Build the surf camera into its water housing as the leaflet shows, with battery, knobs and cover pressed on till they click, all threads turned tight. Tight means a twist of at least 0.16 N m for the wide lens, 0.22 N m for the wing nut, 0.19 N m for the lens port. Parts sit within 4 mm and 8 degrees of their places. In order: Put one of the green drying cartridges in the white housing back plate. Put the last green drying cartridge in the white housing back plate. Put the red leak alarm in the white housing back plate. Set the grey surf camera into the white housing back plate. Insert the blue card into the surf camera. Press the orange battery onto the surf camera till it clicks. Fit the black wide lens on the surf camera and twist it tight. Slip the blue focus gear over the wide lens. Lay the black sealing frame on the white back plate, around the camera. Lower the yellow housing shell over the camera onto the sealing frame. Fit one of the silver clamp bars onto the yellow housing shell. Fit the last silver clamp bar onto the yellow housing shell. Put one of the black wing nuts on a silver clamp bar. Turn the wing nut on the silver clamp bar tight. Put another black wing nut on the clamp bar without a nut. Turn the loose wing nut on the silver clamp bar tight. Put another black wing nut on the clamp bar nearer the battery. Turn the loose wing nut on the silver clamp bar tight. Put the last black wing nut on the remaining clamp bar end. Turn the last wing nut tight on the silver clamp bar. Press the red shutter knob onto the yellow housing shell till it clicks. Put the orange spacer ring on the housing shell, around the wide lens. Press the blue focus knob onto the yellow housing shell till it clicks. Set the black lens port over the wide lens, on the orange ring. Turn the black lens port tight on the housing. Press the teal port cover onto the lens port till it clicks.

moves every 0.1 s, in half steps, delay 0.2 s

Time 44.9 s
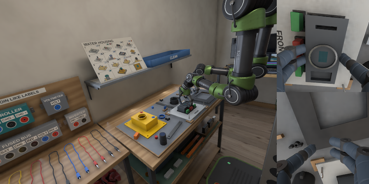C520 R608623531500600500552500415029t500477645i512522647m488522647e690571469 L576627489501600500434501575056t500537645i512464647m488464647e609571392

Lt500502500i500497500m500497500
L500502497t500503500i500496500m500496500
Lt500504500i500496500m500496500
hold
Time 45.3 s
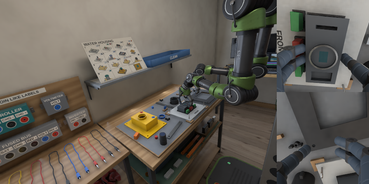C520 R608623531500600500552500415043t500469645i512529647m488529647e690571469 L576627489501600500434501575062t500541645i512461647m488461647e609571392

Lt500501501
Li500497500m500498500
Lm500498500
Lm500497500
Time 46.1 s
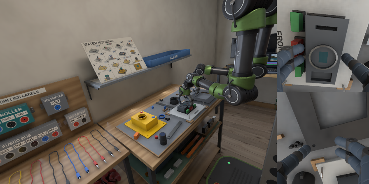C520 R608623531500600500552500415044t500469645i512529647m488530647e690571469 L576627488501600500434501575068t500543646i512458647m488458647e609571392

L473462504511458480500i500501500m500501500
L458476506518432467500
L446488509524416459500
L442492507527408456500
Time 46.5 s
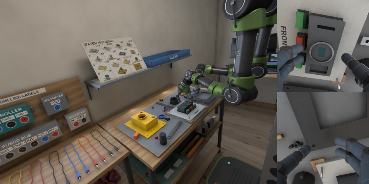C520 R608623531500600500552500415044t500469645i512529647m488530647e690571469 L573621489509599506422504562068t500543646i512457647m488457647e608571393

L441494506528404455500
L439494504530402456500
L439494504530402456500
L439494504530402456500
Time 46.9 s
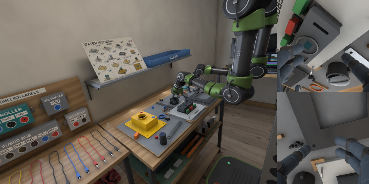C520 R608623531500600500552500415044t500469645i512529647m488530647e690571469 L564620491525592530404520518068t500543646i512458647m488458647e608571395

L436494504528402455500
L434494502528402455500
L431492499527402456500
R487496493 L429492494527402456500
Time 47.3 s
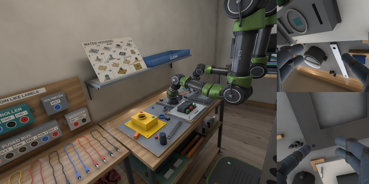C520 R608623531500600500552500415044t500469645i512529647m488530647e690571469 L553619492522579558415544472068t500543646i512458647m488458647e607571396

R466494483500498500500 L426490492527402456500
R431490468500494500500 L424490489527402456500
R398486455499492499500 L419488487528402455500
R370482444499488499500 L417486482528402455500
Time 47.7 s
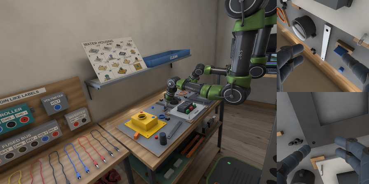C520 R603622529500600500553500415044t500469645i512529647m488530647e687571471 L541617492503565576453568444068t500543646i512458647m488458647e607571397

R354480437499488499500 L415486478527402456500
R347482432497488500500 L415486472525402455500
R344488430497488500500 L415486466525402455500
R347498430497488500500 L418488461524400453500
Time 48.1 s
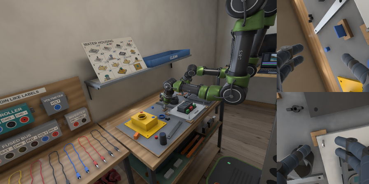C520 R581620520502600499559499419044t500469645i512529647m488530647e672569476 L527615489475556579504582444068t500543646i512458647m488458647e605571398

R347508430497486500500 L421490455524400453500
R349514431497488500500 L424490449523402452500
R351518434499488501500 L426492444524402450500
R370516441499490501500 L431492439523402449500
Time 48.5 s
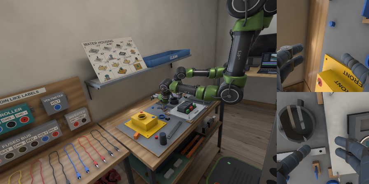C520 R557621509503600498564497423044t500469645i512529647m488530647e651562478 L513613482449556565551581471068t500543646i512458647m488458647e602570400

R394512451499490501500 L438494435521402450500
R431508468 L445492431520404449500
R465502482 L452494427518404448500
L457492424518404445500
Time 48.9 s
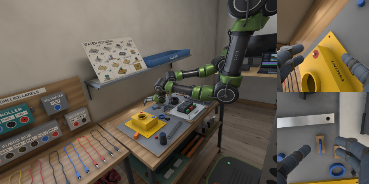C520 R537623500503600498568496427044t500469645i512529647m488530647e632551477 L502613471436565541576564515068t500543646i512458647m488458647e598570402

R499498499 L464494419517404443500
L472492418515406445500
L479492414514406443500
L486490412513406442500
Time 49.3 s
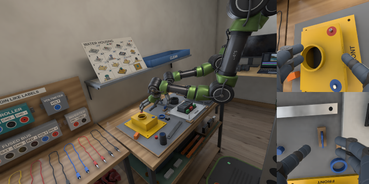C520 R536624499502600497568496427044t500469645i512529647m488530647e630549477 L495612458444582516571536561068t500543646i512458647m488458647e592569403

L494490410513406439500
L501488411513408439500
L508486412511410441500
L511484421511422446500
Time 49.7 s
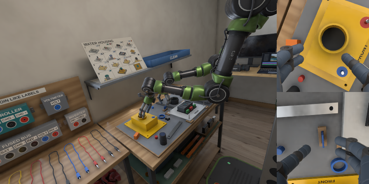C520 R535624499502600497568496427044t500469645i512529647m488530647e630549477 L494611443470595500538512592068t500543646i512458647m488458647e586568402

L511486435510436456500
L511490455507456470500
L507494476
hold
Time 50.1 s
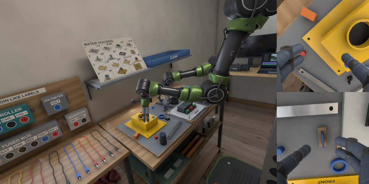C520 R535624499502600497568496427044t500469645i512529647m488530647e631549477 L496610432497600500502500600068t500543646i512458647m488458647e582567400

hold
hold
hold
L503498500500500500500
R504500499t500504500i500495500m500495500
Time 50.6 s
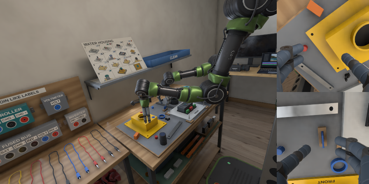C520 R536624499502600497568496427044t500469645i512529647m488530647e631549477 L496610431499600500498500600068t500543646i512458647m488458647e581567400

R504510499500502500500
R504520499t500504500i500495500m500495500
R503528500500504500500t500504500i500495500m500495500
R503530500t500504500i500495500m500495500
R503528500t500504500i500495500m500495500
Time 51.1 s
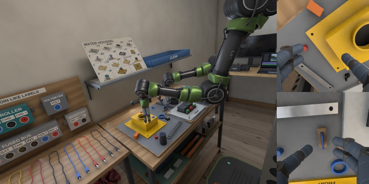C520 R536626499503600497568496427033t500474645i512524647m488524647e630548477 L496610431500600500498500600068t500543646i512458647m488458647e581567400

R503524500t500504500i500495500m500495500
Rt500504500i500495500m500495500
Rt500504500i500495500m500495500
Rt500504500i500495500m500495500
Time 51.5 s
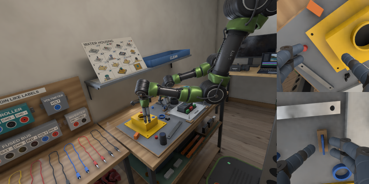C520 R536631499503600497567496426023t500479645i512518647m488518647e628547477 L496610431500600500498500600068t500543646i512458647m488458647e581567400

Rt500504500i500495500m500495500
Rt500504500i500495500m500495500
Rt500504500i500495500m500495500
Rt500504501i500495500m500495500
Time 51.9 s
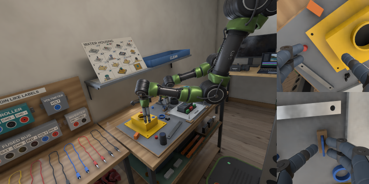C520 R536631499503600497567496426012t500484645i512512647m488512647e628547477 L496610431500600500498500600068t500543646i512458647m488458647e581567400

Rt500504501i500495500m500495500
Rt500505500i500495500m500495500
Rt500506500m500496500
Rt500504499i500497499m500498499
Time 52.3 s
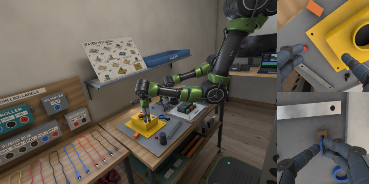C520 R536631499503600497567496426003t500488646i512507647m488507647e628547477 L496610431500600500498500600068t500543646i512458647m488458647e581567400

Rt500508496i500494497m500494497
Rt500512494i500490495m500490495
Rt500512494i500489495m500490495
R503498500t500513494i500488495m500489495
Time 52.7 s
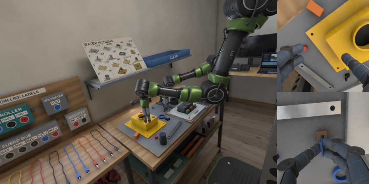C520 R536631499503600497567496426000t500490645i512507647m488507647e628547477 L496610431500600500498500600068t500543646i512458647m488458647e581567400

Rt500512494
hold
R503498503
hold
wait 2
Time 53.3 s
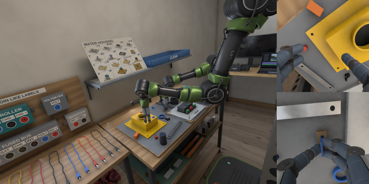C520 R536631499503600497567496426000t500490645i512506647m488506646e628547477 L496610431500600500498500600068t500543646i512458647m488458647e581567400

R503496500 L503496500
R503488500e497488500 L503488500e497490500
R503472500e497472500 L503472500e497474500
R503452500e497456500 L503454500e497458500
R503436500e500448500 L504438499e496446501
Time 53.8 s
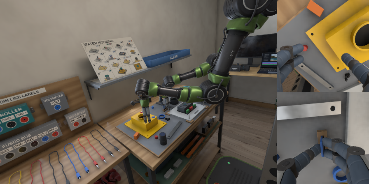C520 R536631499503600497567496426000t500490645i512506647m488506646e628546477 L496609431500600500498500600068t500543646i512458647m488458647e581566400

R504430499e501444499 L504432499e496442501
R504434499e500442500 L504432499e496440501
R504436499e497440500 L503436500e496442501
R503440500e494438500 L503440500e496442501
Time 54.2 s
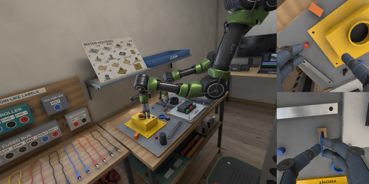C520 R536621499503600497567496426000t500490645i512506647m488506646e629538477 L496600431500600500498500600068t500543646i512458647m488458647e581557400

R503442500e494438500 L503442500e496442501
R503444500e494438500 L503442500e496442501
R503450500e492436500 L503450500e497442500
R503464500e490442501 L503464500e497452500
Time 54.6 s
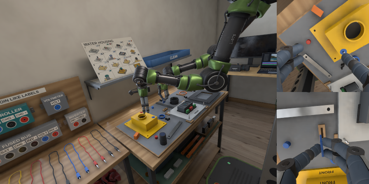C520 R536612499503600497567496426000t500490645i512506647m488506646e628528477 L496590431500600500498500600068t500543646i512458647m488458647e581548400

hold
hold
hold
R503496500
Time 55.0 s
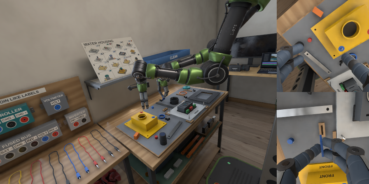C520 R536606499503600497567496426000t500490645i512506647m488506646e628522477 L496585431500600500498500600068t500543646i512458647m488458647e581542400

hold
hold
R517500491500516500500
R531504483500536500500
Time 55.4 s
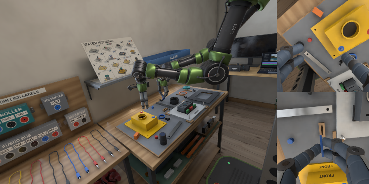C520 R536606499503600497567496426000t500490645i512506647m488506646e628522477 L496585431500600500498500600068t500543646i512458647m488458647e581542400

R549512470500566500500
R562516463500588500500
R572520456500604500500t500511495i500488494
R576522452500612500500
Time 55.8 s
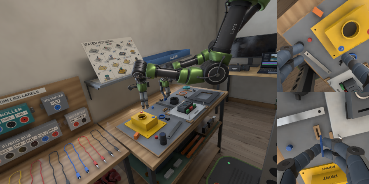C520 R541608496502600496543496410000t500490645i512506647m488506646e630524474 L496585431500600500498500600068t500543646i512458647m488458647e581542400

R576522452500616500500
R578522453500618500500
R578524453500616500500
R576522455500612500500
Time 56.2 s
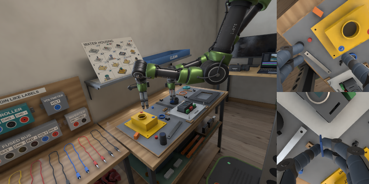C520 R553612488498600496482495402000t500490645i512506647m488506646e633526471 L496585431500600500498500600068t500543646i512458647m488458647e581542400

R565518460499596499500
R554514469499576499500
R534508480499546499500
hold
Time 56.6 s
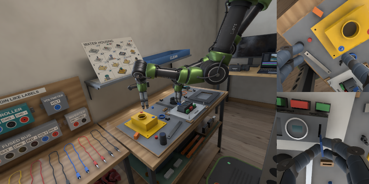C520 R564615481496600497433495426000t500490645i512506647m488506646e635528470 L496585431500600500498500600068t500543646i512458647m488458647e581542400

hold
R504498499
hold
hold
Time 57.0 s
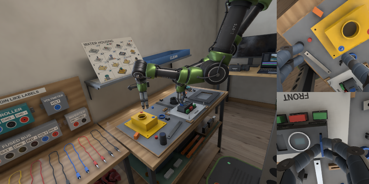C520 R566616480496600497426495433000t500490645i512506647m488506646e636529469 L496585431500600500498500600068t500543646i512458647m488458647e581542400

R504500499500502500500
R504502501499502501500
R504506501497502503500
R504508501497502503500
R504508501
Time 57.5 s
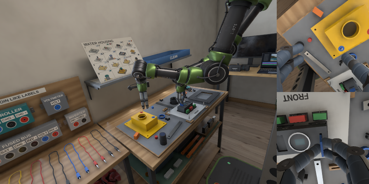C520 R566617480496600497425495434000t500490645i512506647m488506646e636529470 L496585431500600500498500600068t500543646i512458647m488458647e581542400

R503510500499502501500
R503512500
R503512500
R503514500
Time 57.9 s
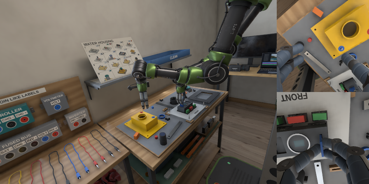C520 R566618480495600496425493435000t500490645i512506647m488506646e636529470 L496585431500600500498500600068t500543646i512458647m488458647e581542400

R503514500
R503514500
R503514500
R503512500
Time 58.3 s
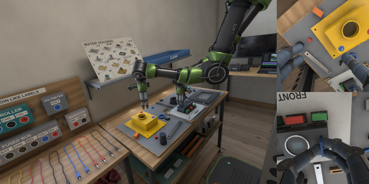C520 R566621480495600496424493435000t500490645i512506647m488506646e634527470 L496585431500600500498500600068t500543646i512458647m488458647e581542400

R503508500
R503506500
R503506500
hold
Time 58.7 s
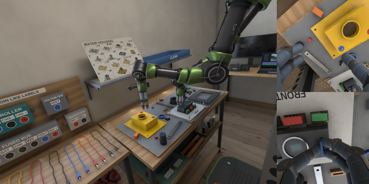C520 R566623480495600496425493435000t500490645i512506647m488506646e632526470 L496585431500600500498500600068t500543646i512458647m488458647e581542400

hold
hold
hold
Rt500506498i500494497m500494498 L493518496500486500500t500497500i500502500m500502500
Rt500500501i500499500m500499500 L480540492499468499500t500486498i500510499m500510499
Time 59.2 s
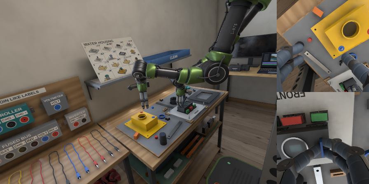C520 R566623480495600496424493435000t500490645i512505646m488506646e632526470 L496585431500600500498500600068t500543646i512458647m488458647e581542400

R504498499t500498500i500501500m500501500 L466574486496444499500t500495500i500504500m500504500
R506494500t500497500i500503500m500503500 L450600482496424499500t500484497i500514498m500514498
R504478501t500496499i500504499m500504499 L442620479496410499500t500506500i500497500m500497500
R504462507499502501500t500494500i500509500m500508500 L435630478494402500500
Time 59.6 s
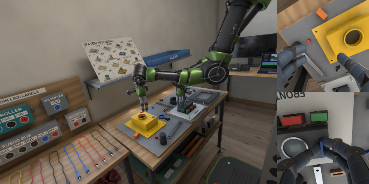C520 R566623480495600496424493435003t500488645i512507647m488508647e632526470 L491594429501600499473502596051t500533645i512465646m488465646e581542400

R510462541497520506500t500496500m500507500 L435632475496400501500t500510501i500493501m500493501
R520474579494544511500 L438628478496404501500
R531492622493568518500i500502500 L448608482497418500500
R541502646492586523500 L459582487499436501500
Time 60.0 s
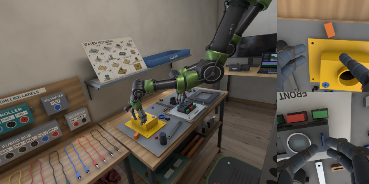C520 R566618485492600495419491442016t500483645i512515647m488515647e638530473 L481616425504600497427505569061t500540645i512461647m488461647e575540401

R550508654493598527500 L475550492499460501500
R557510653496604527500
R568510641497608525500
R575508629497608523500
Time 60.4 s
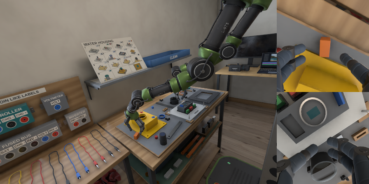C520 R572619509477597499403477488016t500483645i512516647m488516647e647535483 L475627424506600498411506546061t500540645i512461647m488461647e567536403

R585508613497610520500
R592508600496610518500
R599510585494610514500
R606510569492610511500
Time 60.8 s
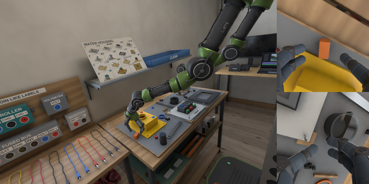C520 R584621529469594514418466545016t500483645i512516647m488516647e659539487 L475627423505600498411506545061t500540645i512461647m488461647e566536403

R613510554486610509500
R619508539484610507500
R623506529483610506500
R626504521480610503500
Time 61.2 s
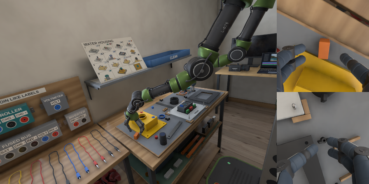C520 R602622540476594525461467586016t500483645i512516647m488516647e671543486 L475627423505600498411506545061t500540645i512461647m488461647e566536403

R627502517479610501500
R627498514479610501500
R626496512479610501500
R627492514480608503500
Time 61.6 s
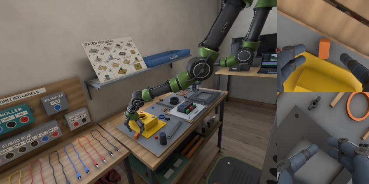C520 R622623543490596525519477596016t500483645i512516647m488516647e682545480 L475627423505600498411506545061t500540645i512461647m488461647e566536403

R627490514480608503500
R629486512480610506500
R629484512480610506500
R627484514482610507500
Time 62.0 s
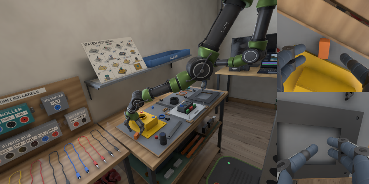C520 R642622546501599515571488569016t500483645i512516647m488516647e689546472 L475627423505600498411506545061t500540645i512461647m488461647e566536403

R624484514484608507500
R619484511486602509500
R602486508490588507500
R579488505492568506500
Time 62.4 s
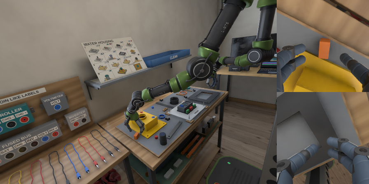C520 R662619548503600504598497517016t500483645i512516647m488516647e691546465 L475627423505600498411506545061t500540645i512461647m488461647e566536403

R550494504496542504500
R525496503499522501500
hold
hold
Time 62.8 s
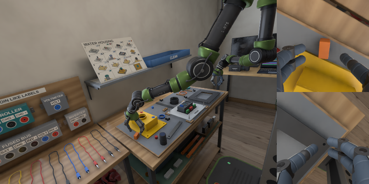C520 R672618549500600500599500487016t500483645i512516647m488516647e690546462 L475627423505600498411506545061t500540645i512461647m488461647e566536403

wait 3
R501500499
R501502499
L504496499
hold
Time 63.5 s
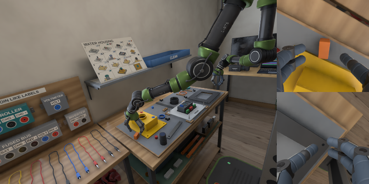C520 R672618549500600500599500486016t500483645i512516647m488516647e690546461 L475627423505600498411506545061t500540645i512461647m488461647e566536403

hold
L501498499
hold
hold
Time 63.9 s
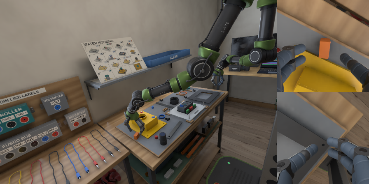C520 R672618549500600500599500486016t500483645i512516647m488516647e690546462 L475627423505600498411506545061t500540645i512461647m488461647e567536403

L500510500499498501500t500495500i500505500m500505500
L499520501
L499530501t500495500i500505500m500505500
L499532501t500495500i500505500m500505500
L500532500t500495500i500505500m500505500
L503526500t500495500i500505500m500505500
